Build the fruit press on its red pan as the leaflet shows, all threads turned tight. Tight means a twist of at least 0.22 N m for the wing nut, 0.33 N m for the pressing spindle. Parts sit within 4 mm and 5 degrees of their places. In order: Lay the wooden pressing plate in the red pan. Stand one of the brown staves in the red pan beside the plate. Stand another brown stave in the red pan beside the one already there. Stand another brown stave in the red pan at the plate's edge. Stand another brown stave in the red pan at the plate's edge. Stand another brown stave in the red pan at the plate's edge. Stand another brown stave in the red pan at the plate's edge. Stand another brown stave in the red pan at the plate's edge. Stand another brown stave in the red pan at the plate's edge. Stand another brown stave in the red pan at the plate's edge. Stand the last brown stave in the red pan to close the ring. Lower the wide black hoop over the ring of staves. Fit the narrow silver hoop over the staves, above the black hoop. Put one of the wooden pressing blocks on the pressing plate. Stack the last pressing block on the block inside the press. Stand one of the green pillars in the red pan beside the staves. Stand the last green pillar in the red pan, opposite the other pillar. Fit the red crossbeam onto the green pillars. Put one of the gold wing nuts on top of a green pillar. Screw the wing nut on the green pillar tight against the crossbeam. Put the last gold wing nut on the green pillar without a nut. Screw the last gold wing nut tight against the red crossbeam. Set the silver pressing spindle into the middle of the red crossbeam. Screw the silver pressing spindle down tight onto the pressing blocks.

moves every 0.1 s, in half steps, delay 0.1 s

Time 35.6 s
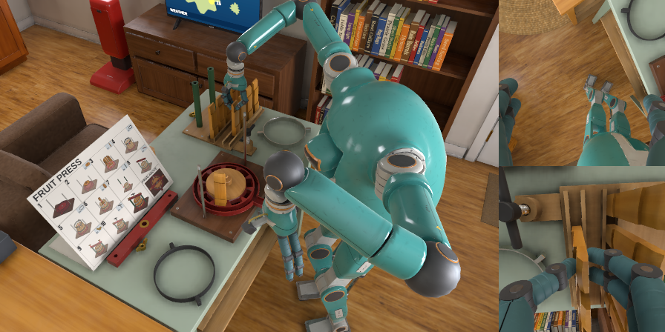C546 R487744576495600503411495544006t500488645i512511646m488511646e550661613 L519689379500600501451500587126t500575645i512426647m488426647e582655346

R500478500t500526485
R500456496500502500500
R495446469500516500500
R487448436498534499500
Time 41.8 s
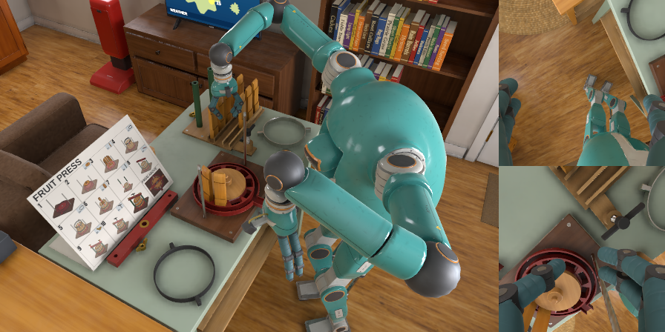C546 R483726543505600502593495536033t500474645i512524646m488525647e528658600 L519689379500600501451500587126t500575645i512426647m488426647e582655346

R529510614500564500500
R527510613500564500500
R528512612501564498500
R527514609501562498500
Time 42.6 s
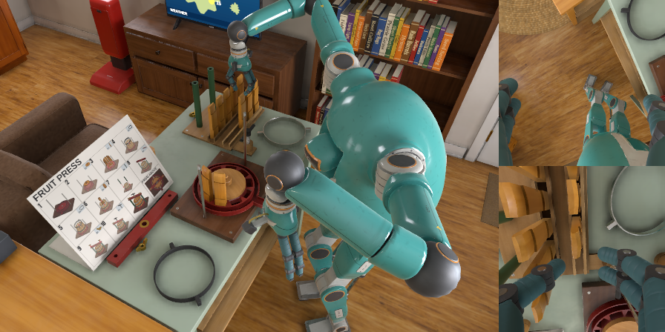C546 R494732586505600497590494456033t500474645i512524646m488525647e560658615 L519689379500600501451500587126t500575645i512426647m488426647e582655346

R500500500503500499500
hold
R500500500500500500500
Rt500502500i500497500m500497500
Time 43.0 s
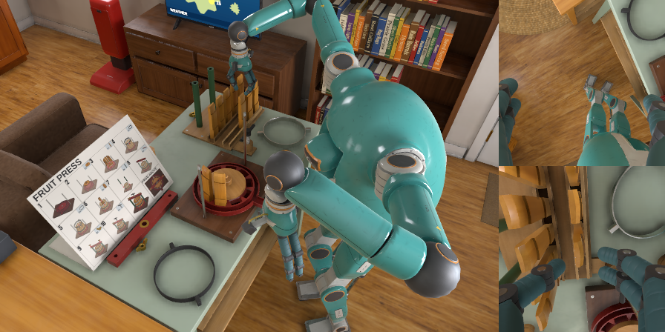C546 R494733588505600498588495453033t500474645i512524646m488525647e561658615 L519689379500600501451500587126t500575645i512426647m488426647e582655346

R499512502500498500500t500504500i500496500m500495500
R499524502500496500500i500496500
R499532502t500504500i500496500m500495500
R500536500t500504500i500496500m500495500
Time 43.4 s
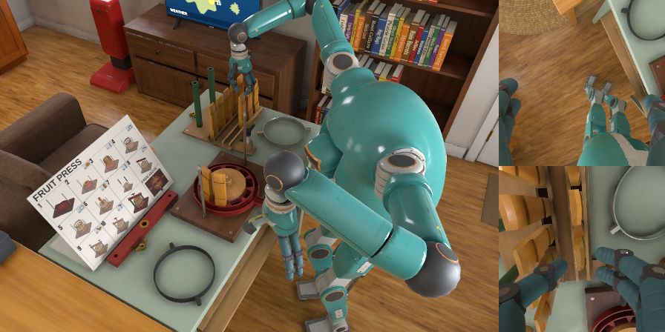C546 R494736589505600498589495455027t500477645i512521646m488521647e560658615 L519689379500600501451500587126t500575645i512426647m488426647e582655346

R500536500t500504500i500496500m500495500
R500530500t500504500i500496500m500495500
R500518500t500504500i500496500m500495500
Rt500504500i500496500m500495500
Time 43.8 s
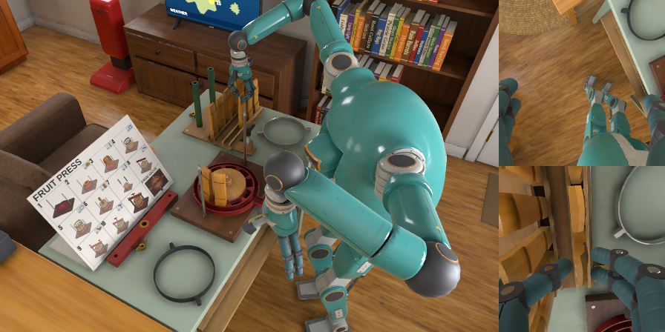C546 R494743589505600497589495455017t500482645i512517646m488516647e558659614 L519689379500600501451500587126t500575645i512426647m488426647e581655346

Rt500504500i500496500m500495500
R500500500t500504500i500496500m500495500
Rt500499500i500496500m500499500
Rt500501500i500499500m500499499
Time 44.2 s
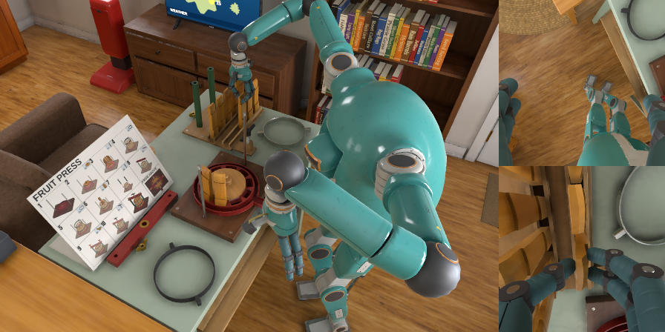C546 R494744589505600497589495455009t500486645i512513646m488511647e558659614 L519689379500600501451500587126t500575645i512426647m488426647e582655346

Rt500510496i500494497m500492496
Rt500521490i500487494m500484493
Rt500527484i500480490m500478489
Rt500526485
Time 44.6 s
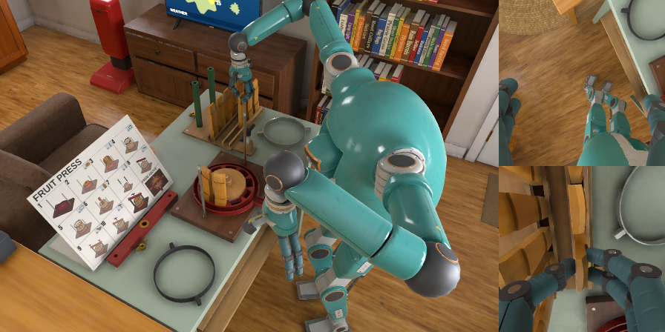C546 R494744589505600497589495455005t500488645i512511646m488510646e558659614 L519689379500600501451500587126t500575645i512426647m488426647e581655346

Rt500525486
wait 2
R500478500
R500450500
R500422500500504500500
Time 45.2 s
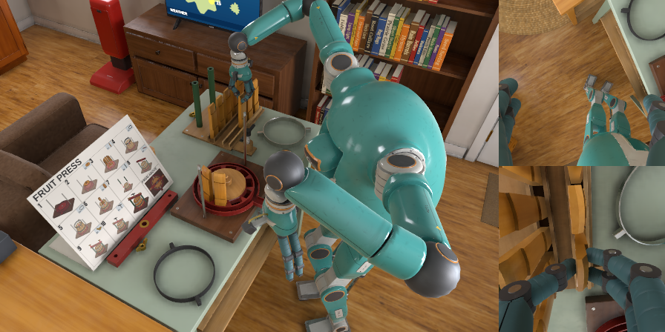C546 R494742589505600497589495455005t500488644i512511646m488510646e558659615 L519689379500600500451500587126t500575645i512426647m488426647e581655346

R502404496500510500500
R513402478500514500500
R526410455500514500500e514502503
R540444428501514498500
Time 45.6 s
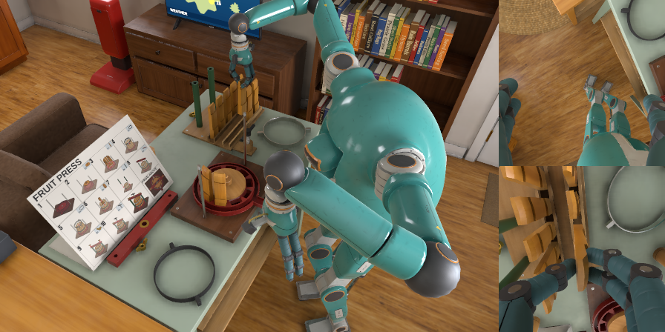C546 R495723587504600497586495449005t500488644i512511646m488510646e563657615 L519689379500600500451500587126t500575645i512426647m488426647e582655346

R551474405500516500500
R555496396498516499500
R556506394499516497500
R555508396499514497500
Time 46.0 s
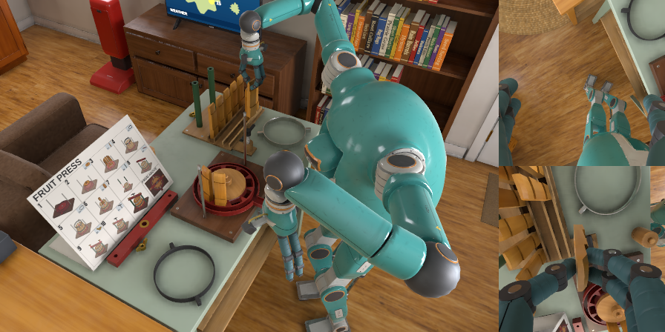C546 R505715568503600497580496440005t500488644i512511646m488510646e564657615 L519689379500600500451500587126t500575645i512426647m488426647e581655346

R555508402498514499500
R535506433498510499500
R516502468
R506502483498502499500
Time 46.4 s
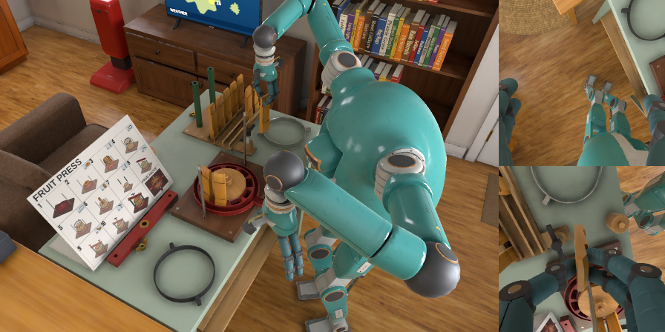C546 R516717549503600497574496432005t500488644i512511646m488510646e556656613 L519689379500600500451500587126t500575645i512426647m488426647e581655346

R504502487498502499500
R504500487498502499500
R505500485
R505502485500502500500
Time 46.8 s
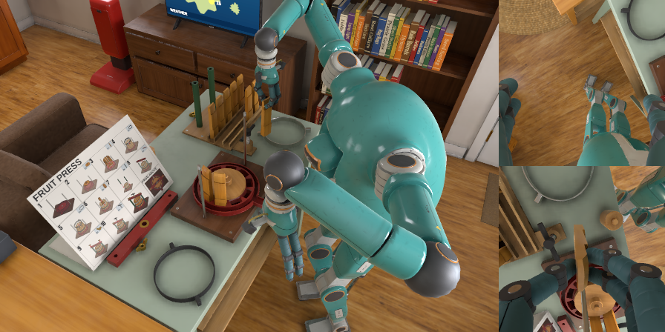C546 R517717546504600496573495432005t500488644i512511646m488510646e554655612 L519689379500600500451500587126t500575645i512426647m488426647e581655346

R505502485
R504500487500502500500
R504498487500502500500
R504500487502502501500e478512496
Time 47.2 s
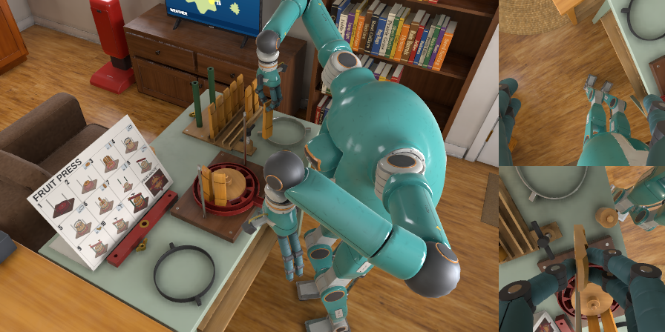C546 R518717542504600496572495431005t500488644i512511646m488510646e551655611 L519689379500600500451500587126t500575645i512426647m488426647e582655346

R505502485500502500500e474528498
R507502486501502498500e470534498
R505500485e464540496
R503500479499504502500e458550495
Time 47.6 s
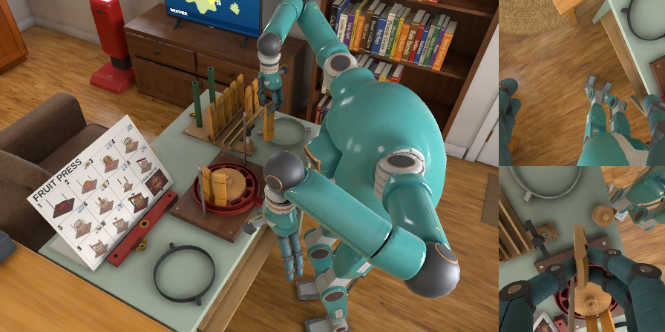C546 R520718539504600497570495429005t500488644i512511646m488510646e546659610 L519689379500600501451500587126t500575645i512426647m488426647e581655346

R498504445499508502500e413560469
R491506409500512500500e369560431
R470504392500514500500e366548405
R454510393499516497500
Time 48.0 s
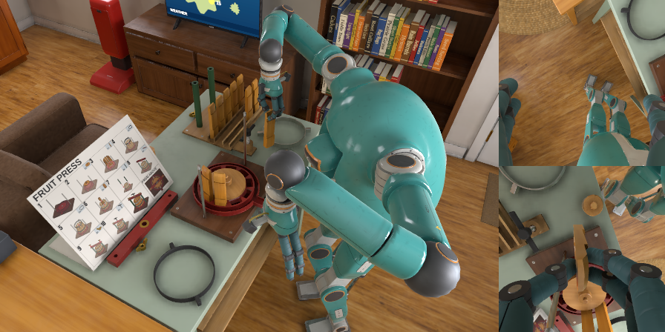C546 R519718527503600496566495425005t500488644i512511646m488510646e527671603 L519688379500600500451500587126t500575645i512426647m488426647e582655346

R442506396498516499500
R438506399499514502500
R438508399499514502500e445492404
R438506399497514501500e455482409
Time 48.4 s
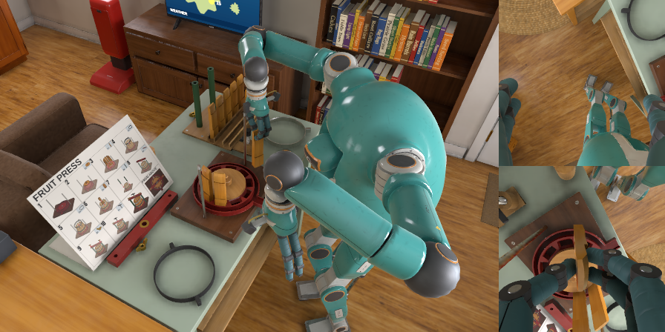C546 R509720507504600496558495419005t500488644i512511646m488510646e506678580 L519689379500600500451500587126t500575645i512426647m488426647e581655346

R437506400497516501500
R439512406498514499500
R454518431499510502500
R473528460499508502500t500524487i500480490m500479490
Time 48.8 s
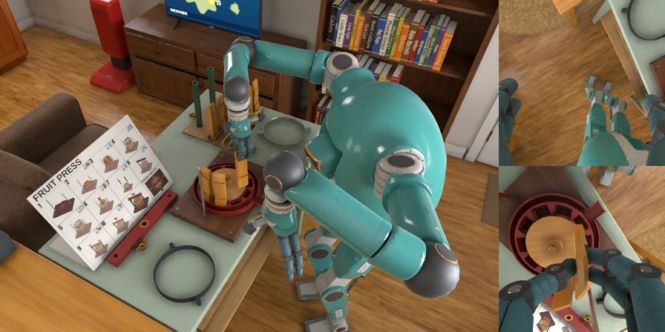C546 R495722483503600496548495412005t500488644i512511646m488510646e497677559 L519689379500600500451500587126t500575645i512426647m488426647e581655346

R488520483
hold
hold
hold
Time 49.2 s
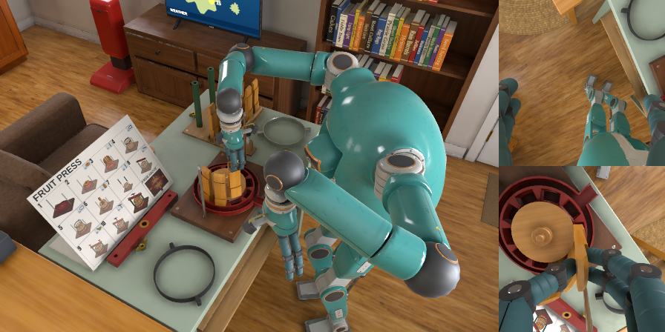C546 R491726477503600496545495411005t500488644i512511646m488510646e496679554 L519689379500600500451500587126t500575645i512426647m488426647e581655346

R500504500496494500500
R499510502493490501500
R499518502
R500522500
